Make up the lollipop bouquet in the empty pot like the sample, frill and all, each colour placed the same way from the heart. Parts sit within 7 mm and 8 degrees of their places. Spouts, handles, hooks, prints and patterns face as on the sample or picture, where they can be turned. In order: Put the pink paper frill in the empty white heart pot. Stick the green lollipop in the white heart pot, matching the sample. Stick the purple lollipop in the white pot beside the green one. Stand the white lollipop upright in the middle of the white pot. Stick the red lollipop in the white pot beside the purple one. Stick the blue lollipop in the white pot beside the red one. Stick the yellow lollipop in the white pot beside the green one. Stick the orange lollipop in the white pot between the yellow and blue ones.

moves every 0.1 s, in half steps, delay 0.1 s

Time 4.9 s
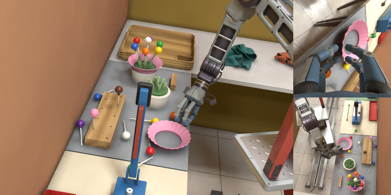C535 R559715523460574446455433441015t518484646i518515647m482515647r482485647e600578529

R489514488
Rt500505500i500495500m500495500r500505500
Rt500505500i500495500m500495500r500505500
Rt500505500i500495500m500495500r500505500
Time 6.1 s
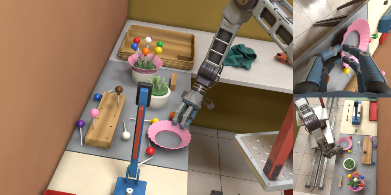C535 R558718521460574447455433441000t518493646i518507646m482507646r482493646e597581529

R500452500
R500430500
R494412505
R480402517
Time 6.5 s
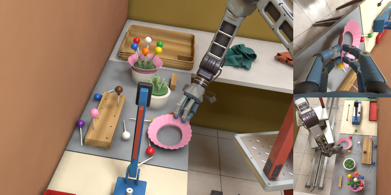C535 R558707521460574447455433440000t518493646i518507646m482507646r482493646e598573526

R472404541498500501500
R470414566498502501500
R474426586498504501500
R478430594498504501500
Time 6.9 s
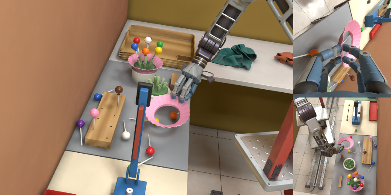C535 R552689530459574447455433441000t518493646i518507646m482507646r482493646e601561521

R481434599497504503500
R481434599497504503500
R481438599498504501500
R482438598498504501500
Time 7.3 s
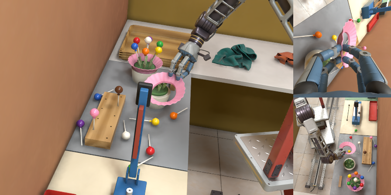C535 R548676550457573447454431443000t518493646i518507646m482507646r482493646e605562523

R482442601498504501500
R482448601500506500500
R484466588
R487492567500506500500
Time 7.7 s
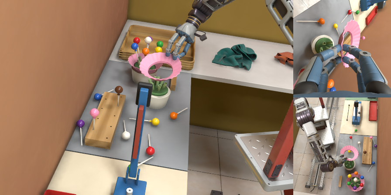C535 R544664570455573448452431445000t518493646i518507646m482507646r482493646e606569528

R492508542500504500500
R496508520
hold
hold
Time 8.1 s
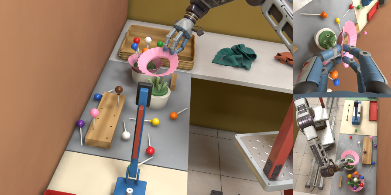C535 R543665577455573449451431446000t518493646i518507646m482507646r482493646e606577532

hold
hold
R495532491497500503500
R491564484495500504500
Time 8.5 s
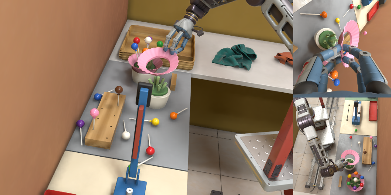C535 R543665577454573449451431446000t518493646i518507646m482507646r482493646e606577532

R494582487
R500570497r500511495
R510562518
R518556530
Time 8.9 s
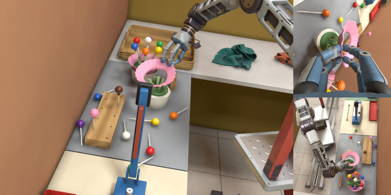C535 R542680576453571447453429447000t518493646i518507646m482507646r482493646e604585534

R519550531
R515546524
R509544516505500496500
R506544513509500492500
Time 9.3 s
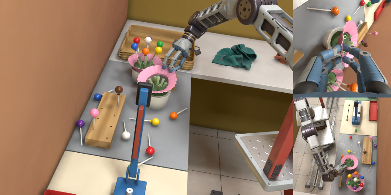C535 R545691581454572448452430447000t518493646i518507646m482507646r482493646e606598538

R502542506
R503542503502500499500
R500538500
R496528498
